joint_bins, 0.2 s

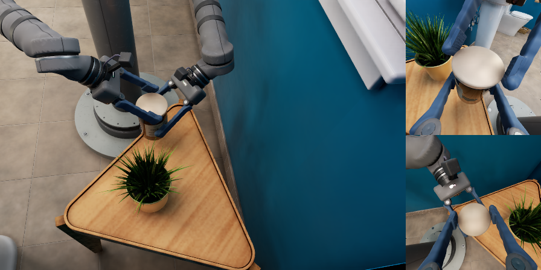R joints 10 10 -28 94 72 -82 149, 458 31 696, 14 68 -72, 98 -20 0, 80. L joints 3 6 -10 76 86 -75 113, 458 26 618, 21 -81 -55, -97 -25 0, 79. Camera 906 -58 1317, -44 25 -86, 35 93 9

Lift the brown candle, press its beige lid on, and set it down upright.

127 127 128 122 127 133 121 145 128 128 128 128 128 128 128 142
